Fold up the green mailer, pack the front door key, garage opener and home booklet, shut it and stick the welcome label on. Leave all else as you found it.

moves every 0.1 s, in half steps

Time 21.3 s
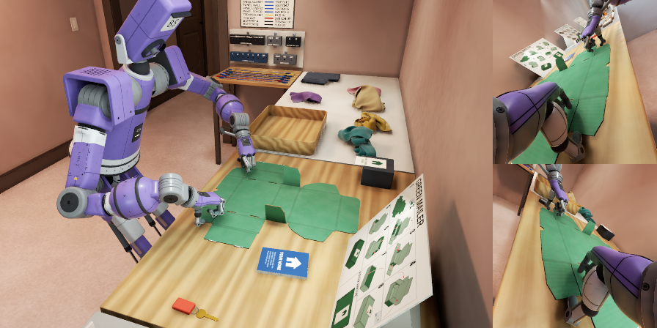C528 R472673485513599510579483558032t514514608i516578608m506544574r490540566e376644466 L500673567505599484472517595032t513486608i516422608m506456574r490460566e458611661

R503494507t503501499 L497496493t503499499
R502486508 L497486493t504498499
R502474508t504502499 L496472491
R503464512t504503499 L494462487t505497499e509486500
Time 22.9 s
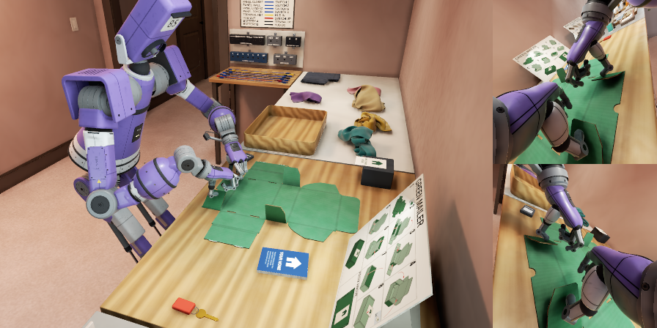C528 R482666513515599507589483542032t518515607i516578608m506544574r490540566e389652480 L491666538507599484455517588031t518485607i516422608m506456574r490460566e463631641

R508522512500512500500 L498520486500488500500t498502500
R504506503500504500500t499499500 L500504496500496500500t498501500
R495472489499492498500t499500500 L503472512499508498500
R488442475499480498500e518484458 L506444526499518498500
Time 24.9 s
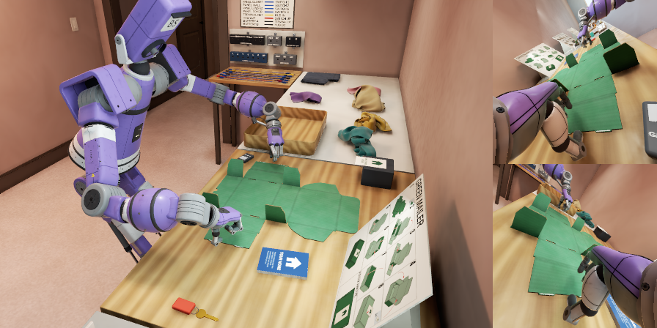C528 R487667456512598513568483571031t516515607i516578608m506544574r490540566e400635456 L529667580502598482489518598031t516485607i516422608m506456574r490460566e468614652

R500502500 L500502500
R500512500 L501512497
R501522502 L498522496
R502528504 L496528497
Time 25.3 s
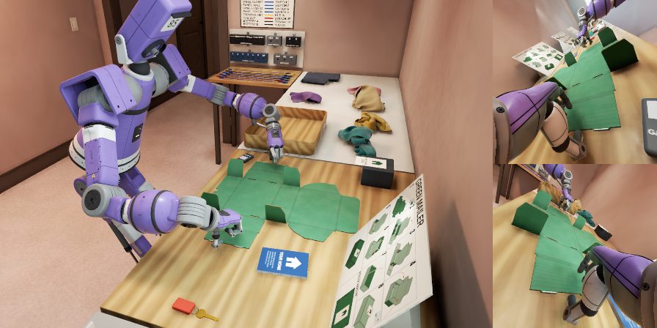C528 R487670456512599513568483571031t516515607i516578608m506544574r490540566e400636456 L529670580501598483489517598031t516485607i516422608m506456574r490460566e468615651

R503526505 L498526496
R503516512 L498516490
R505506515 L496506486
R505502515 L493504486
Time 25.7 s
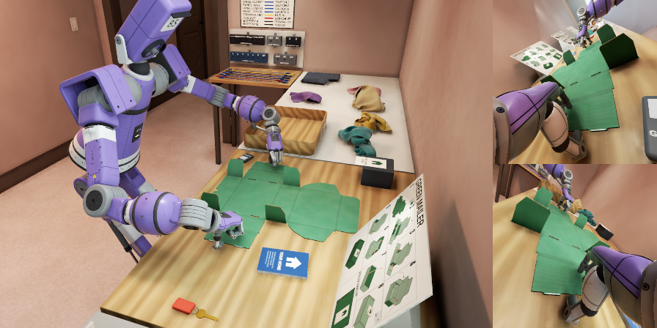C528 R488673458512599512568483571031t516515607i516578608m506544574r490540566e400637458 L528673578502598483489517598031t515485607i516422608m506456574r490460566e468617650

R506502513 L494504487
R503502507
R503502505 L497502493
R503496505t501502499 L497496493t501499499
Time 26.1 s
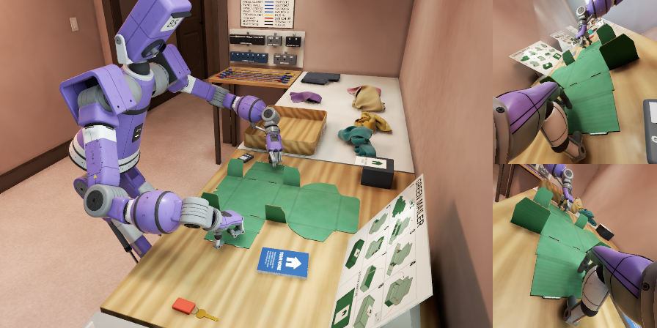C528 R488673459512599512568483571032t515514608i516578608m506544574r490540566e400637458 L528673577502599483489517598032t514486608i516422608m506456574r490460566e468617650

R503486507 L498486492t502498499
R504472509 L498472490
R504462514t502503499 L494462487t503497499e506480508
R506452522t503503498 L492454477
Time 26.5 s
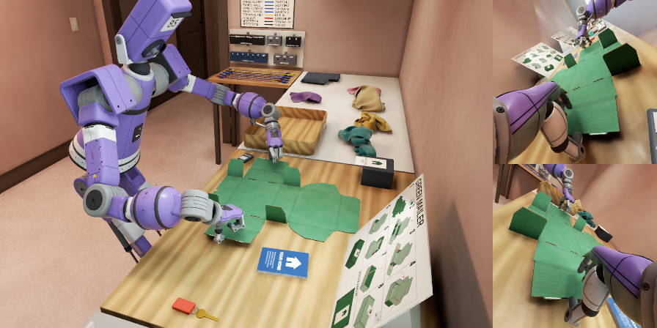C528 R489667460512599512568483571032t514514608i516578608m506544574r490540566e401636457 L528667576502599483489517598032t514486608i516422608m506456574r490460566e468615651

R511450532t503504498 L487452468t503496498
R515452546t504504498 L482450453t504496498
R519460560 L479458441t504496498
R522480560t504503499 L477480438
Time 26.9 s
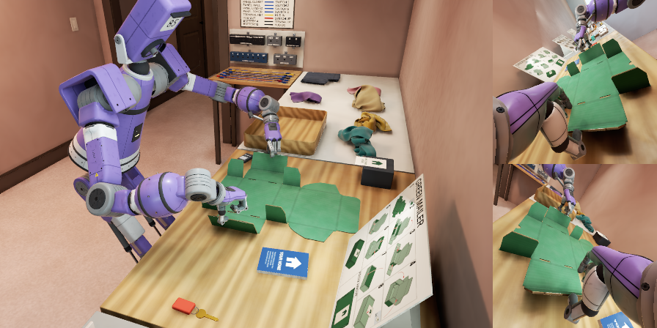C528 R491656469512599512568483571028t515518606i516578608m506544574r490540566e403635457 L525656568502599483489517598028t516482606i516422608m506456574r490460566e471612650

R520498557 L480500443
R517514550t503499500 L481514451
R514524544502498499500t501502500i500497500 L484524457500502500500t501498500i500503500
R512530543500486500500t500506501i501492500 L480532458503514501500t500494501i501508500
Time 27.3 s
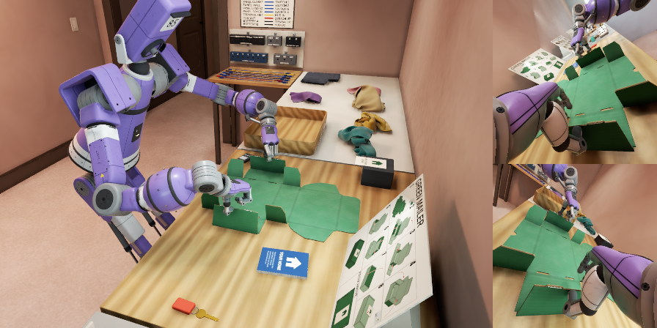C528 R494658478511599512567484572025t518521606i516577608m506544574r490540566e406637460 L521658558502599484491516598025t517479605i516423608m506456574r490460566e473614646

R510534549499474503500t499507501i501488500 L477534456503526501500t500493501i502512500
R508524545498468501500t499497501i502488500 L479524459500532500500t499503501i501512500
R503528539500466500500t499499500i500500499m500500499r500500499 L478528466500532500500t499502500i500500499r500500499
R500528529500468500500m500500498r500500498 L483530477500532500500t500502500i500497499m500500498r500500498
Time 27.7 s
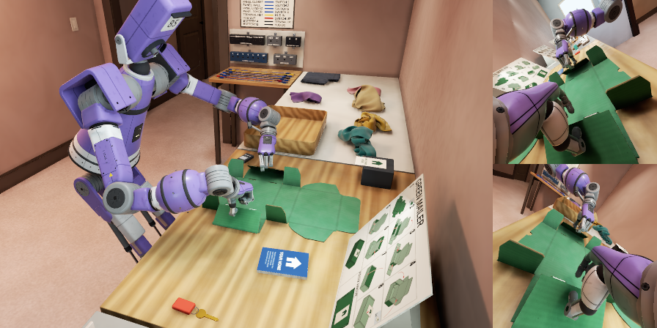C528 R495664487507599513549485586020t516521606i517567607m506544574r490540566e412638463 L517664551498599485513516598020t516479606i517432607m506457574r490460566e476619638

R498528519500472500500t501507499i500500499m500500497r500500497 L487528486500528500500t501493499i500501499m500500497r500500497
R498518510500482500500i501496499m500500497r500500497 L493518494500518500500i501504499m500500497
R497506499t502507499i501495499m500500497 L499506503t501493499i500505499m500500497r500499498
R492484479t501505499i500496499r500501498 L508484521t501494499i501504499m500500497r500499498
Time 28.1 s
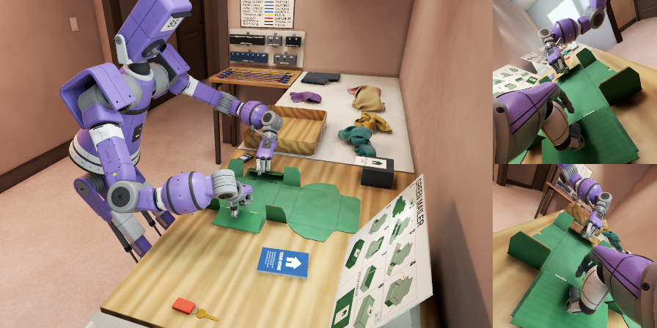C528 R495666488506599514539485591012t517528605i518565606m506544570r490540563e415637464 L516667550496599485524516596011t517472605i518435606m506456570r490459563e477621634

R486466460t501505499i500496499m500500498r500501498 L514466540t501495499i501504499r500499498
R481464445t501504499i501496499m500500498r500501498 L517464554t501495499i501504499m500500498r500500498e499470536
R479476437t501504499i501496499m500500498r500501498 L521476563t501496499i501504499m500500498r500500498
R476490436t500500501i500499501r500500499 L521490568502500499500t500499501i499501501
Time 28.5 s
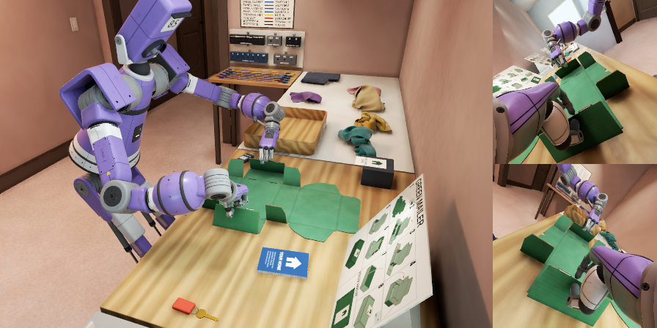C528 R491660477506599514539485591004t518534604i519561605m506544568r490542560e412634459 L519660562496599485523515596003t518466604i519440605m506456568r490459560e477616640

R479500441496500502500t500500501i500499501m500500501 L518500562504500500500i499501501m500500501r500499500
R485504463t500501501i500498501r500499501 L511504537t500499501i500502501r500500501
Rt500503500i500497500 Lt500497500i500503500
Rt500500502i500500502m500500506r500499506 L501500502t500500501i500500501m500500506r500502506
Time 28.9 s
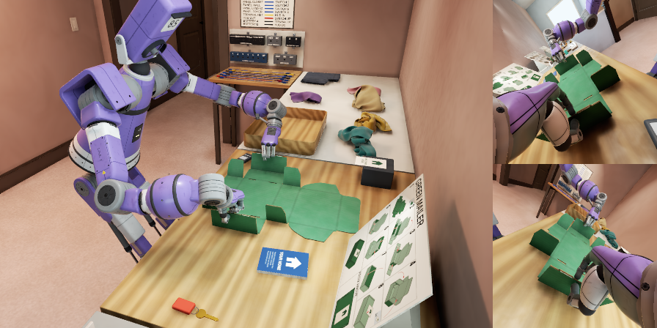C528 R488661470506599513540486591002t518535605i519559606m506544569r490541561e410632456 L521661568496599487523514596001t518465605i518441606m506457569r490459561e476614643

Rt500503502i500497502 Lt500499501i500503501
Rt500503501i500497501 Lt500502501i500503501
Ri500495500 Li500504501
Rt500498500i501495500 Li501504500
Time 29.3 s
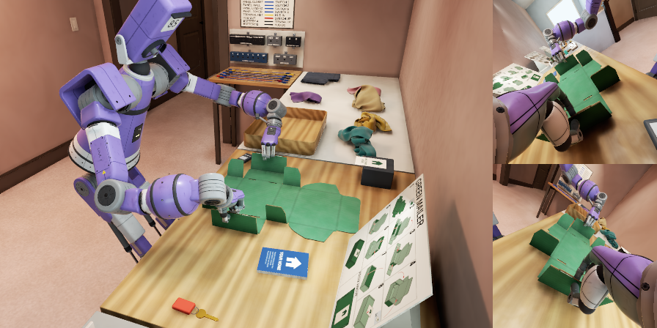C528 R488660470506599512540486591000t518536607i519556608m506544574r490540566e410632455 L521661568496599487523514596001t518466606i519444608m506457574r490460566e476614643

Ri501495500 Li501505500
Rt500501499i500498499 Lt500498499i500502499
Rt501510495i501493495m500500498r500500498 Lt501491496i501506496m500500498r500499498
R500498500502500499500t501516492i502489492m500500497r500500497 L499498498t500498500i500502500m500500501r500499500
